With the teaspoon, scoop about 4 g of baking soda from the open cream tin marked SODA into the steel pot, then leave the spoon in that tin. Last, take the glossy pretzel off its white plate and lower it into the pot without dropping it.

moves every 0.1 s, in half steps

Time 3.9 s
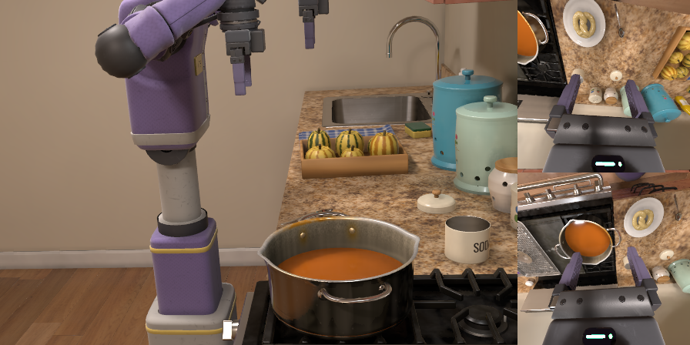C517 R492549525500600500510500599068e445526507 L526541592500600500511500599068e510501646

R497498504 L497500504
R497502504 L497502504
R497512504e502510499 L497512504e506528495
R497524504e502522499 L497524504e510552493
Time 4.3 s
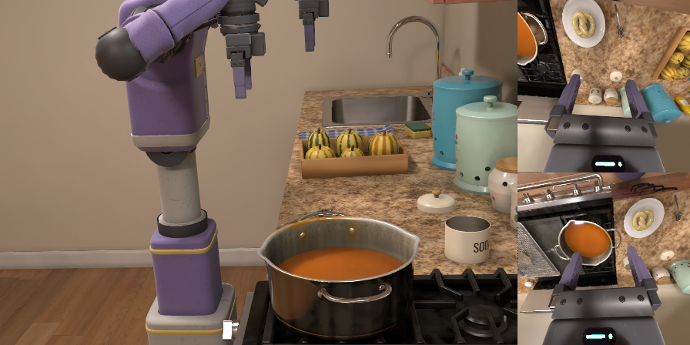C517 R492551525500600500510500599068e445528507 L526543592500600500510500599068e511503646

R497534504e502532499 L497536504e510562493
R496544502e502540499 L497544504e510566493
R496552502e500546500 L497552504e511570495
R497546504e500542500 L496548502e508562494
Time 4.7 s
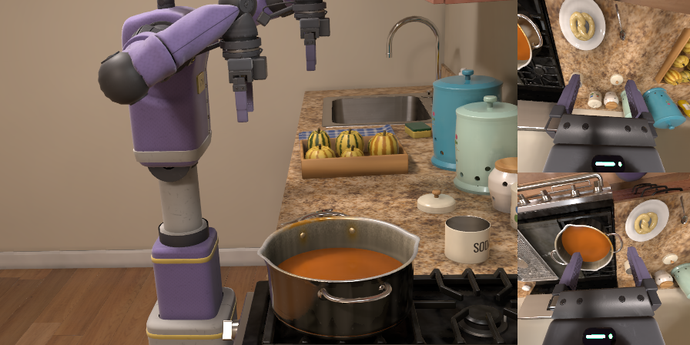C517 R492562525500600500510500599068e444537507 L526553592500600500510500599068e513518646

R497538504e502536499 L496542502e505552493
R497534504e502534499 L496536504e504548494
R497540504e502538499 L496540504e504552494
R497542504e502540499 L497542504e505556493
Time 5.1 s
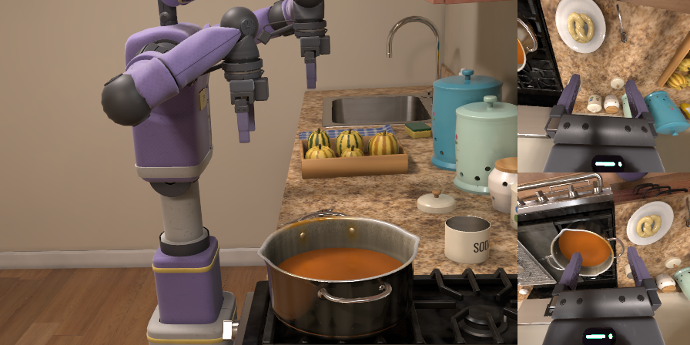C517 R492571525500600500510500599068e444546507 L526562593500600500510500599068e514529646

R496540502e502538499 L497542504e505554493
R496536502e502534499 L497536504e504548494
R497538504e502536499 L496538502e504548494
R497538504e504536500 L496538502e505550491
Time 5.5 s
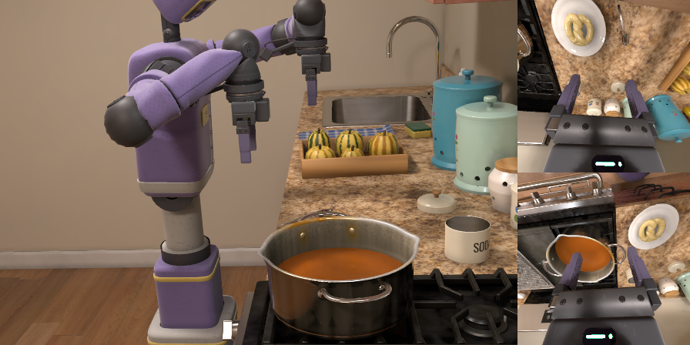C517 R492579525500600500510500599068e444555507 L526571592500600500511500599068e515540645

R497536504e502534499 L497538504e505548493
R497530504e502530499 L497530504e504540494
R497528504e504528498 L497528504e504538494
R496528502e502526499 L497528504e503540492
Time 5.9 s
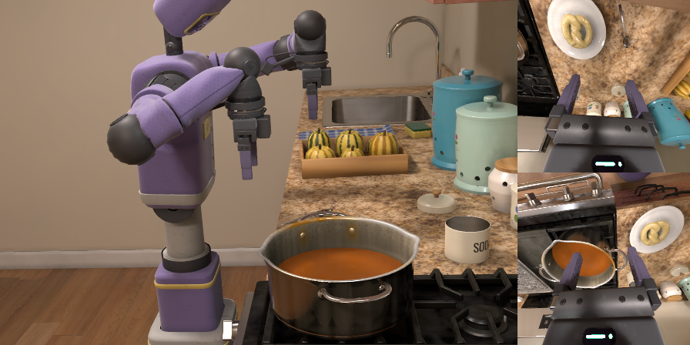C517 R492587525500600500510500599068e444562507 L526578592500600500510500599068e516550644

R496526502e502526499 L497528504e503540492
R497518504e506526499 L496520502e502538490
R497508504 L496508502e501524488
Le500508491
